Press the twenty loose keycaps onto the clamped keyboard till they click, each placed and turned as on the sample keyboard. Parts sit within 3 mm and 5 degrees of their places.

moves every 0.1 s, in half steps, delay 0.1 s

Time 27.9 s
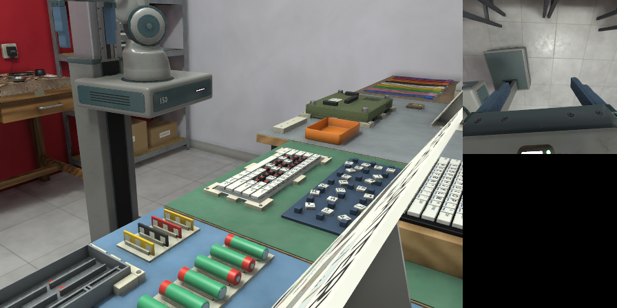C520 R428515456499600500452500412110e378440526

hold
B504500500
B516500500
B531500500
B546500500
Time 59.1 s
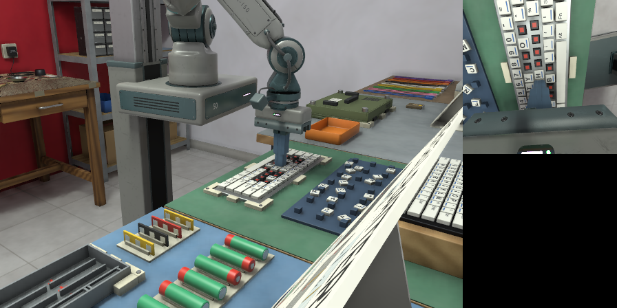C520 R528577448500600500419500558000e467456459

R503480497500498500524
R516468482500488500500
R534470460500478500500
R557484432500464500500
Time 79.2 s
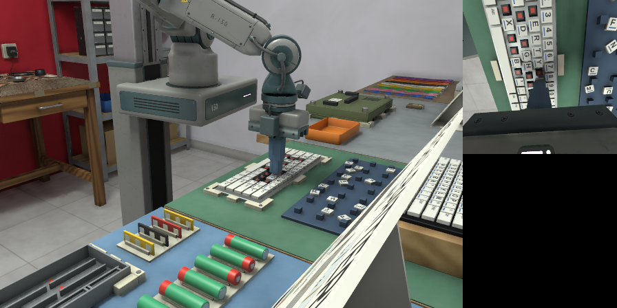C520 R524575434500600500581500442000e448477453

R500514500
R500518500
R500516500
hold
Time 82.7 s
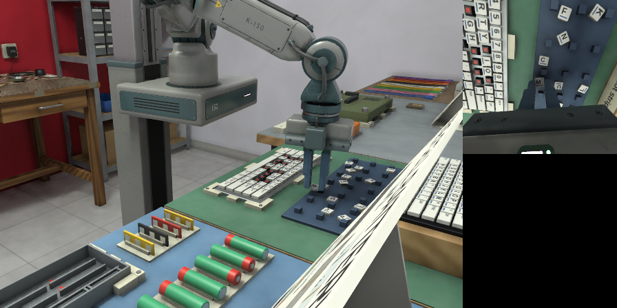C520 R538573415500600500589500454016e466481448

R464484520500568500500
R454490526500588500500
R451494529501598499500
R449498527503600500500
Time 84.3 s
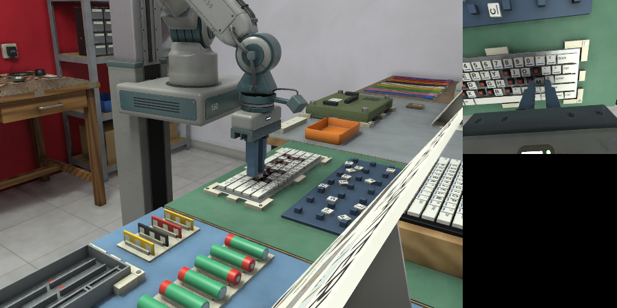C520 R513574429500600500442500418015e455458460

R501510501500500500492
R500510500
hold
R500504500500500500510
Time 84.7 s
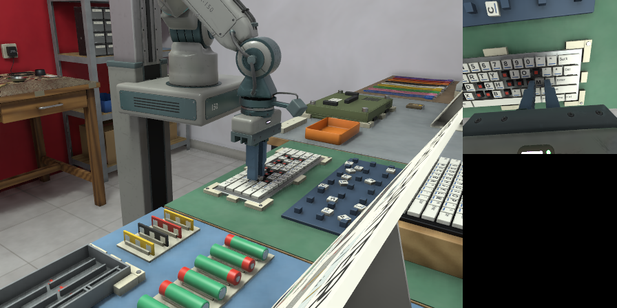C520 R513576429500600500442500418015e455459459

R500502500500500500505
R500500500
hold
hold
R500494500
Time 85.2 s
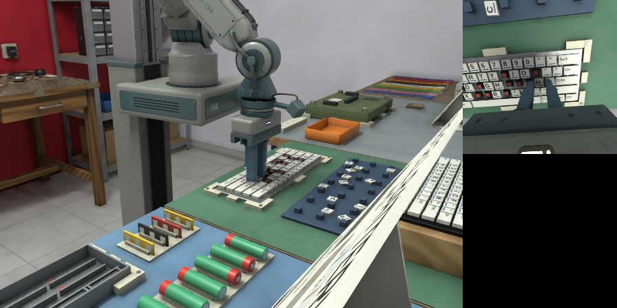C520 R513576429500600500442500419020e455459459

R500490500
R503492500
R506498497500500500480
hold
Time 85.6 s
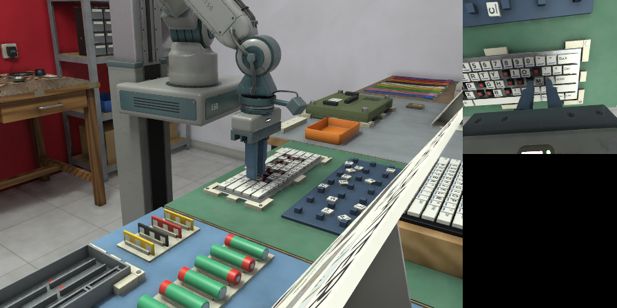C520 R513575429500600500442500418020e455458460

hold
hold
hold
R500506500
R500514500e493518493
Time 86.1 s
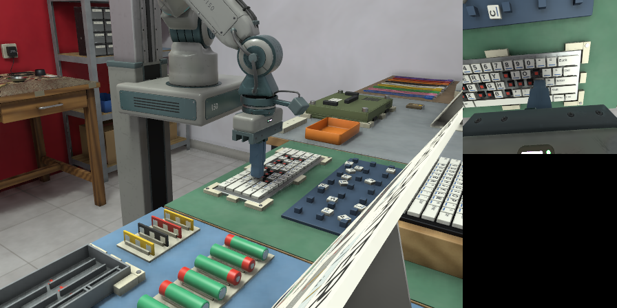C520 R514575429500600500442500418000e456459460

R500518500e488524490
R500514500e488522490
R500514500
hold
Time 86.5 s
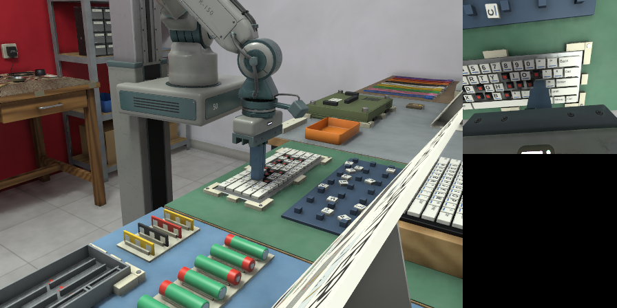C520 R514576429500600499442499418000e454462458

hold
R500496500
R503478497501498499524
R516468482500486500500
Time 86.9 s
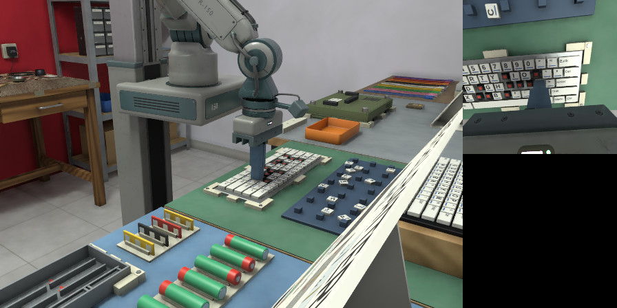C520 R514575429500600500442500418003e453461459

R534472463500470500500
R559484438500452500500
R574494418500438500500
R583498410500430500500
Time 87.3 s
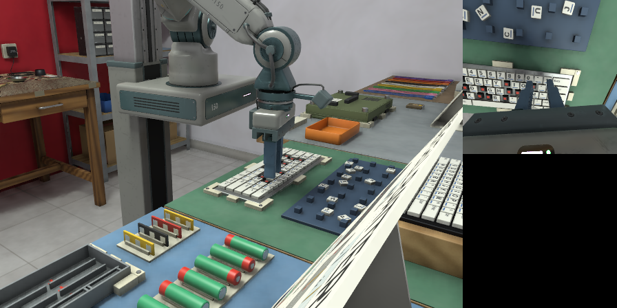C520 R525571417500600500471500404024e458469454

R585502409499428501500
R585506409497430500500
R583510413497432500500
R567518428499444499500
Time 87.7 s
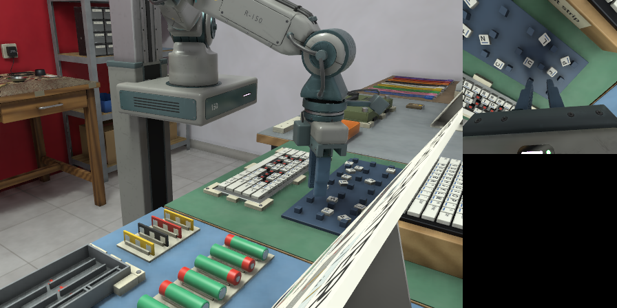C520 R542572398500600501521501402024e475485447

R549522447497458500500
R525514471497476500500
R509504489
hold
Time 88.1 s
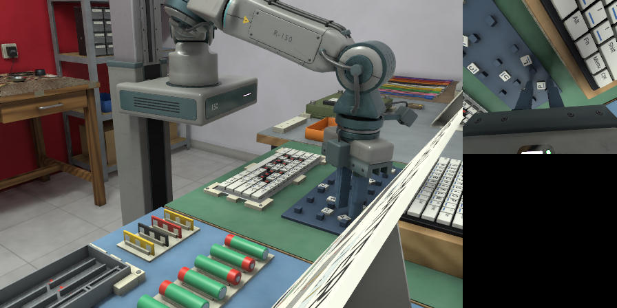C520 R549575391500600501540501408024e484493446

hold
R500508500500502500500
R500514497500504500500
R500516497
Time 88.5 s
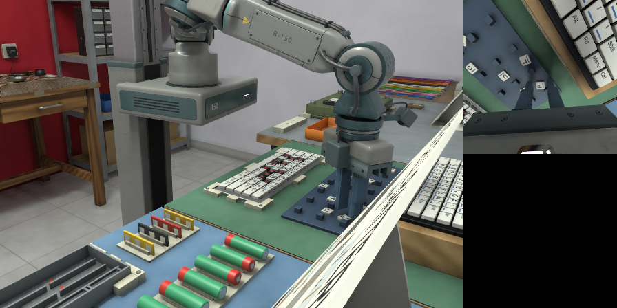C520 R549576391500600500539500408024e484494446

R500512500
R500512500
R500512500500500500497
hold
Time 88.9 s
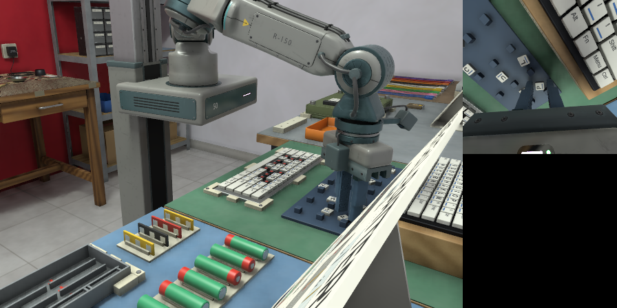C520 R549576391500600499538499408021e484494446

R500512503503500500497
hold
R498512504503500500497
hold
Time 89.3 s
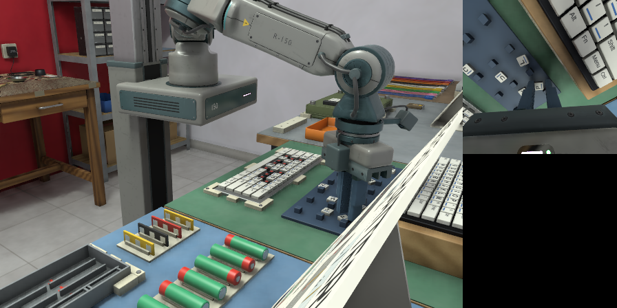C520 R549577391500600500538500408015e484494445

R501506501500500500497
hold
R501506501500500500497
hold
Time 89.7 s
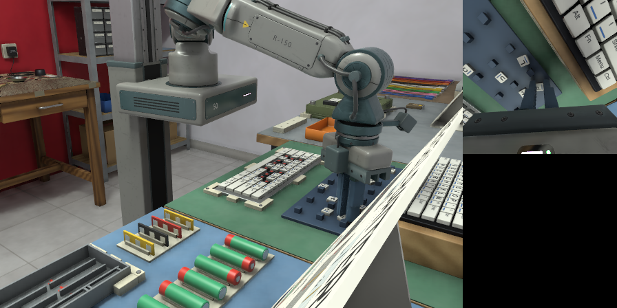C520 R549577391500600500538500408009e484494445

R501506501501500499497
hold
R500504500500500500497
R500490500
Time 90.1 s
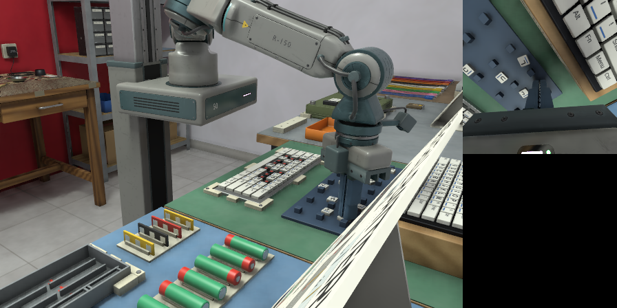C520 R549577391500600500538500408000e484494445

R499476501500504500500
R494470508501518499500
R485476516500536500500
R473484527500560500500
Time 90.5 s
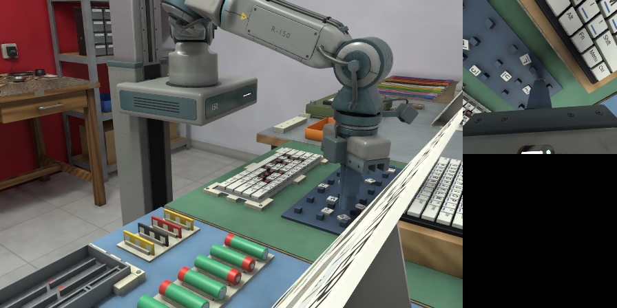C520 R547572393500600500526500403000e482490446

R467490538500580500500
R463492542501588499500e461448511
R463494542503590500500e468446516
R463496542503590500500
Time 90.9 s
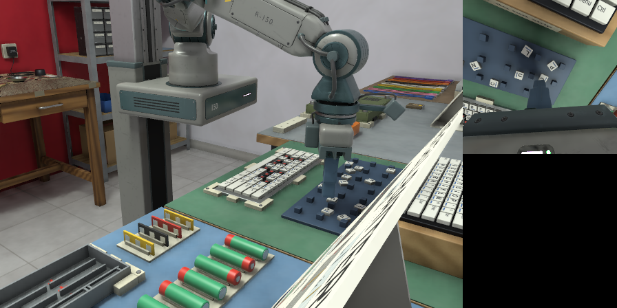C520 R540571401500600500467500406000e474479448

R461498541501590501500
R461498541500590500500
R463500542501590499500
R463500542503590500500
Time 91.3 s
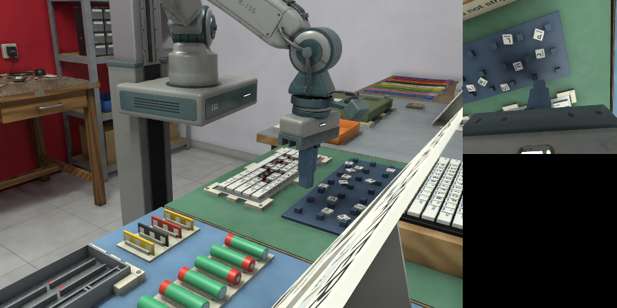C520 R532571410500600499417500444000e469469452

R463502542503590500500e474470516
R464502541501588501500e468476516
R461504541500588500500e465478515
R461504541500590500500e470476517
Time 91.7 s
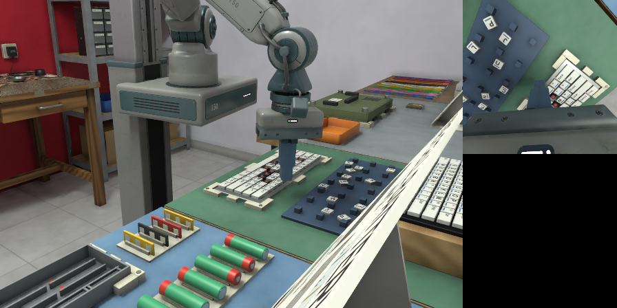C520 R523572419500600500401500513000e463463456

R464506541501588499500e471480516
R470512533501572499500e484484512
R479516525503552500500e488494505
R488510514501528501500e492502500
